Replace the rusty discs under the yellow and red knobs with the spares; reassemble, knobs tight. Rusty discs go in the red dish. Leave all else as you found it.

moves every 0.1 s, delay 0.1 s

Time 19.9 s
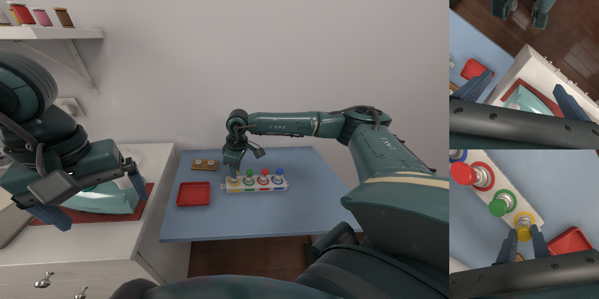C537 R510606348500600499457499410025e582545328 L446565288501600500412501452110e384524247

hold
hold
R500500499500512500500
R500500499500533500500
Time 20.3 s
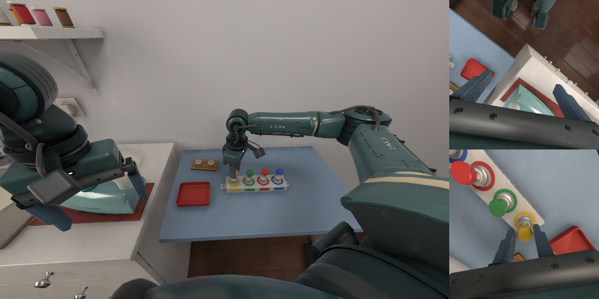C537 R510606348500600499456499410032e582545328 L446565288501600500412501452110e384524247

R500500500500550500500
R500500500500556500500
R500500500500556500500e498497501
R500500500500556500500
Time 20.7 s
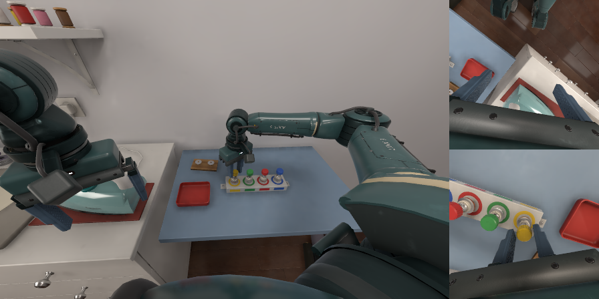C537 R510606348500600499413500451032e582546328 L446565288501600500412501452110e384524247

R500499500500556500500
R500500500500556500500
R500501500500556500500
R500500500500556500500
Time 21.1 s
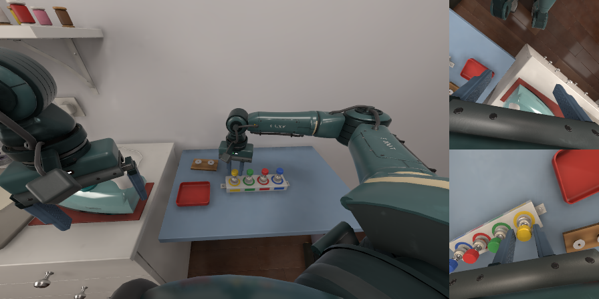C537 R510606348501600499404501529032e582545328 L446564288501600500412501452110e384524247

R500500500500557500500
R500500500501557500500e500500500
R500500500501556500500
R500500500500556500500
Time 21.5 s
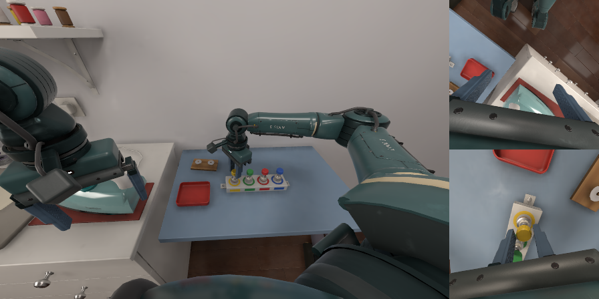C537 R510606348501600499456501590032e582546328 L446564288501600500412501452110e384524247

R500500500500556500500
R500500500500556500500e501497500
R500500500500556500500
R500500500501556500500
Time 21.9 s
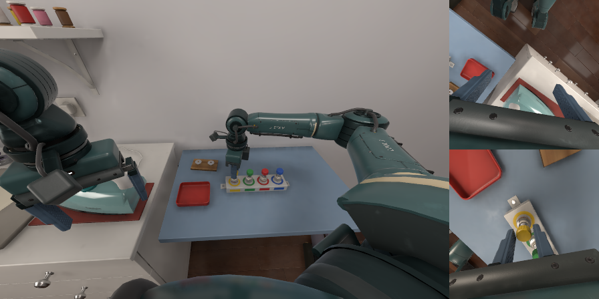C537 R510606348501600499534501594032e582546328 L446565288501600500412501452110e384524247

R500500500500556500500
R500500500500556500500
R500500500500556500500
R500500500501556500500
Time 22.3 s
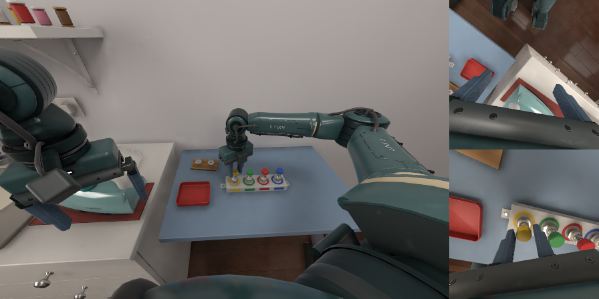C537 R510606348501600499591500540032e582546328 L446564288501600500412501452110e384524247

R500500500501557500500e500499500
R500500500500556500500
R500500500500556500500
R500500500500556500500
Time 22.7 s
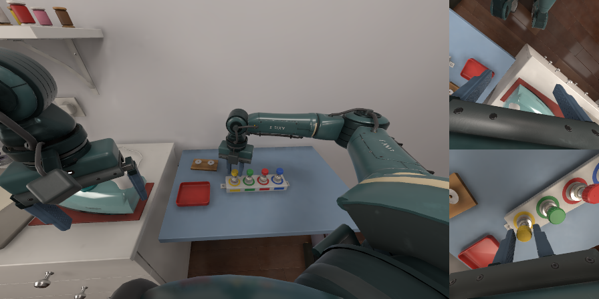C537 R510606348500600500592499462032e582547328 L446565288501600500412501452110e384524247

R500500500500544500500
R500500500500523500500
hold
hold
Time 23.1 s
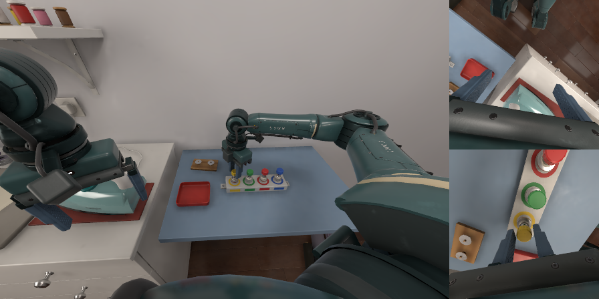C537 R510606348501600499554499416032e582548328 L446565288501600500412501452110e384524247

R500500500500500500485
hold
hold
hold
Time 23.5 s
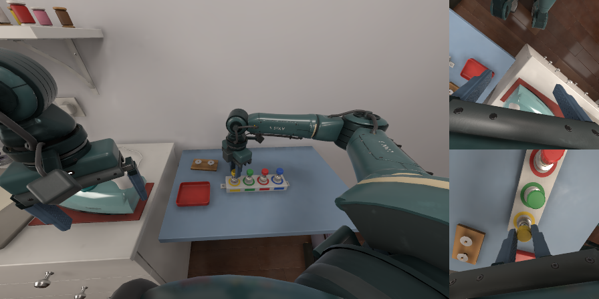C537 R510606348501600499554499416025e582548328 L446565288501600500412501452110e384524247

R500500500500487500500
R500500500500466500500e501495500
R500500500500450500490
R500500500500445500500
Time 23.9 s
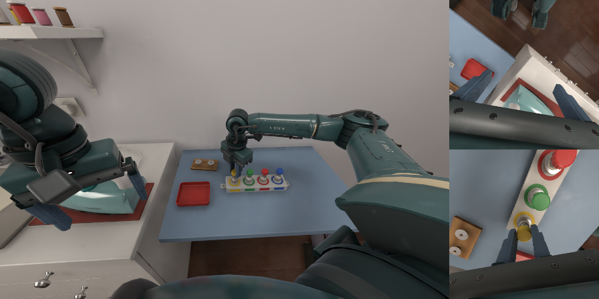C537 R510606348501600499571499429025e582547328 L446565288501600500412501452110e384524247

R500500500500444500500
R500500500499444500500
R500500500499443500500
R500500500500443500500
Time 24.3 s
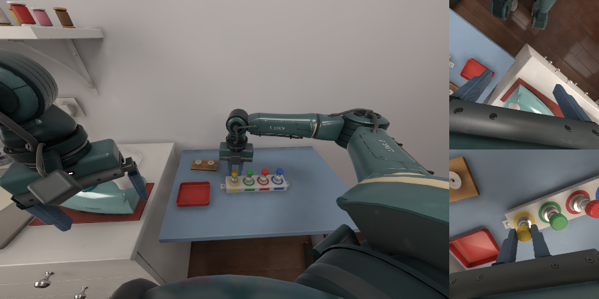C537 R510606348500600500600500501025e582547328 L446565288501600500412501452110e384524247

R500500500500444500500e498496501
R500500500500444499500
R500500500500444499500
R500500500500444499500
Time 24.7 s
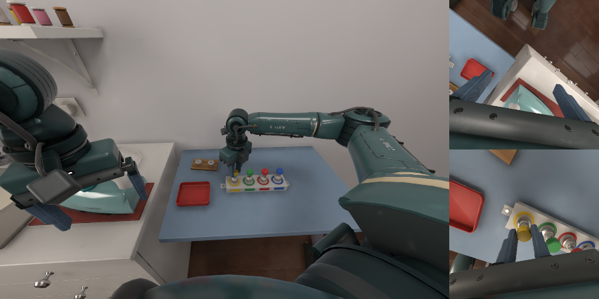C537 R510606348500600500568500573025e582546328 L445565288501600500412501452110e384524247

R500500500500444499500
R500500500500443499500
R500500500500443499500
R500500500500444499500e498497501
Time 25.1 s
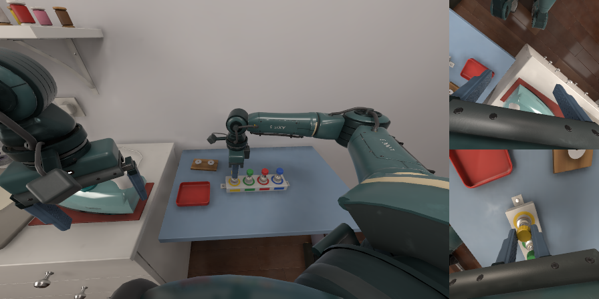C537 R510606348500600500494500600025e582546328 L446564288501600500412501452110e384524247

R500500501500444499500
R500500501500444499500
R500500501500443499500
R500500501500444499500
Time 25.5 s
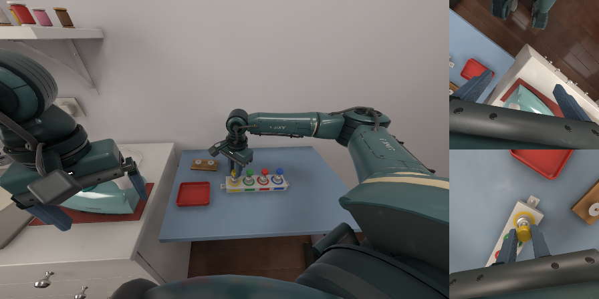C537 R510606348500600500423500564025e582546328 L446565288501600500412501452110e384524247

R500500501500444499500e498498501
R500500501500444499500
R500500501500443499500
R500500501500444499500
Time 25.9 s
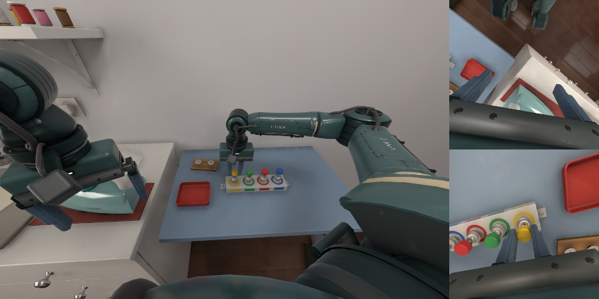C537 R510606348500600499401500489025e582545328 L446565288501600500412501452110e384524247

R500500501500444499500e498498501
R500500501500444499500
R500500501500456499500
R500500501500477499500
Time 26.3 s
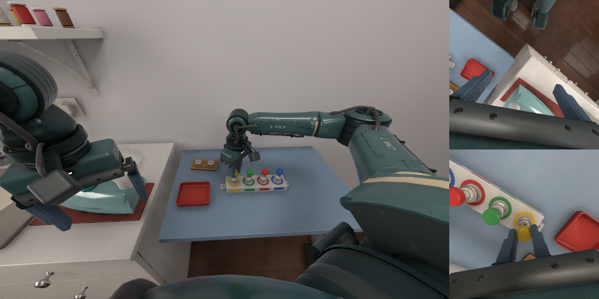C537 R510606348500600499439499420025e582545328 L446565288501600500412501452110e384524247

hold
hold
hold
R499500501501501500510
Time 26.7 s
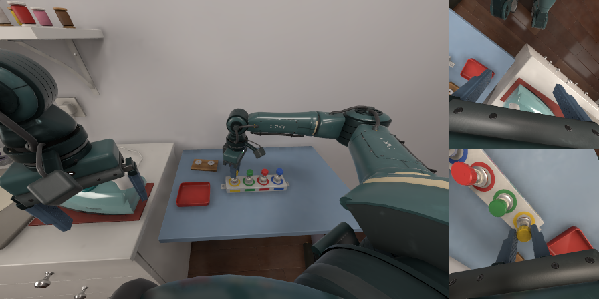C537 R512604348500600499456499410025e583543328 L447563289501600500412501453110e385522248

R500500501501501500507
R500500500
R500500500500500499500
R500500500500512499500
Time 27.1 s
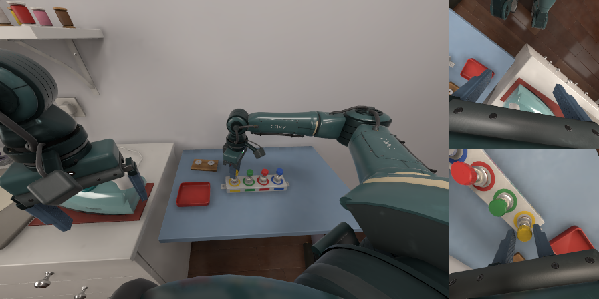C537 R510606348500600500456500410032e582545328 L446565288501600500412501452110e384524247

R500500500500534500500
R500500500500550500500e501497500
R500500500500555500500
R500500500500556500500
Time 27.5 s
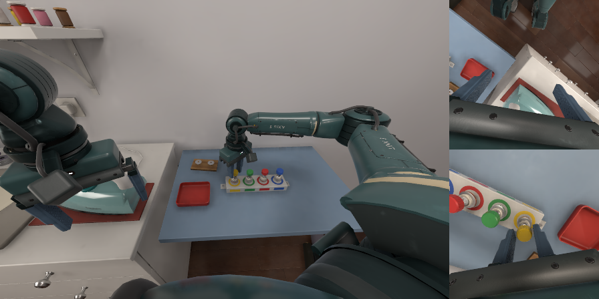C537 R510606348501600500418500443032e582545328 L446565288501600500412501452110e384524247

R500501499500556500500
R500500500500556500500
R500499500501556500500
R500500500501556500500
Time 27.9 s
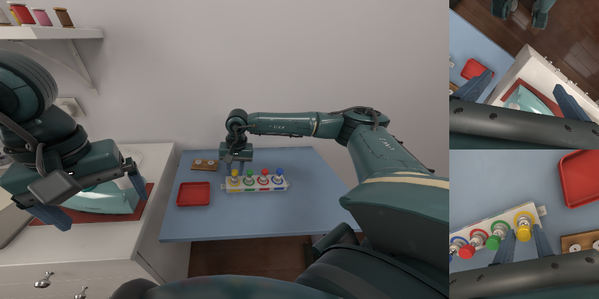C537 R510606348501600499402501519032e581545328 L446565288501600500412501452110e384524247

R500500500500556501500e500497500
R500500500500557501500
R500500500500557500500
R500500500500556500500
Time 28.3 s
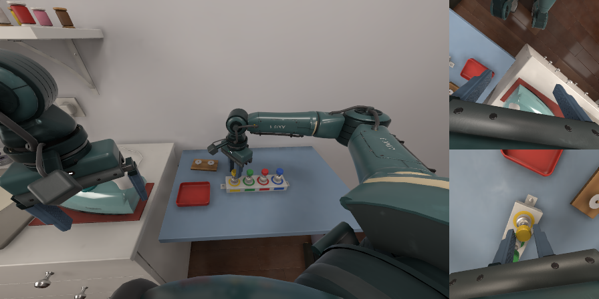C537 R510606348501600499447501585032e582545328 L446565288501600500412501452110e384524247

R500500500501556500500
R500500500501556500500
R500500500500556500500
R500500500500556500500e501498500
